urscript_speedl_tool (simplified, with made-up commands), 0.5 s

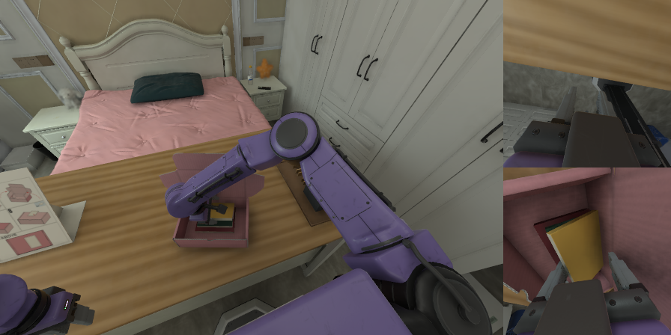R -142 605 334, 22 91 36, 1 -37 93, 78. L -414 560 14, 3 100 -7, 94 0 33, 40. Base. Head -21 48. Camera 689, 0 74 67, 100 0 0

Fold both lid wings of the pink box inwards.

right: speedl(in_tool([0.004, -0.026, 0.020, 0.04, 0.00, -0.01]), a=5)
right: rq_move(14)
left: speedl(in_tool([0.000, 0.000, 0.000, 0.00, 0.00, 0.00]), a=5)
left: rq_move(147)
set_base([0.000, 0.000, 0.000])
set_head([0.00, 0.00])
